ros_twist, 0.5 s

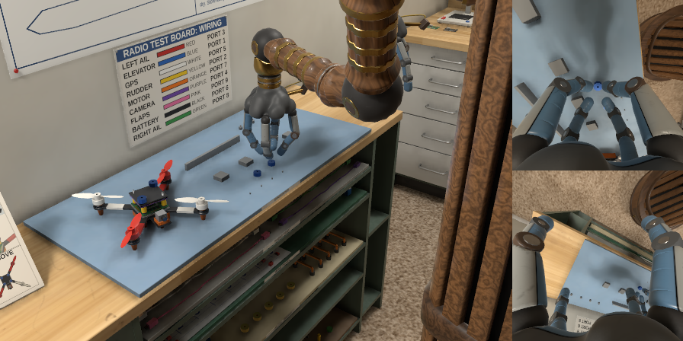R 602 -354 1061, 0 0 -100, 0 100 0, 195, tips 0 -110 179, 109 0 179, 0 109 179, -109 0 179. L 635 -6 923, 0 0 -100, -73 -69 0, 31, tips 0 25 179, 25 0 179, 0 -25 179, -25 1 179. Base. Camera -449 736 1598, 73 -47 -49, -55 -83 -3

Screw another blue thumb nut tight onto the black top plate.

right_twist: {linear: {x: 0.000, y: 0.000, z: 0.000}, angular: {x: 0.00, y: 0.00, z: 0.00}}
right_gripper: {position: 0.195}
right_thumb: {thumb_x: 0.000, thumb_y: 0.000, thumb_z: 0.000}
right_index: {index_x: 0.000, index_y: 0.000, index_z: 0.000}
right_middle: {middle_x: 0.000, middle_y: 0.000, middle_z: 0.000}
right_ring: {ring_x: 0.000, ring_y: 0.000, ring_z: 0.000}
left_twist: {linear: {x: 0.000, y: -0.001, z: -0.060}, angular: {x: 0.00, y: 0.00, z: 0.00}}
left_gripper: {position: 0.020}
left_thumb: {thumb_x: 0.000, thumb_y: -0.010, thumb_z: 0.000}
left_index: {index_x: -0.009, index_y: 0.000, index_z: -0.001}
left_middle: {middle_x: 0.000, middle_y: 0.010, middle_z: 0.000}
left_ring: {ring_x: 0.010, ring_y: -0.001, ring_z: -0.001}
cmd_vel: {linear: {x: 0.000, y: 0.000}, angular: {z: 0.000}}
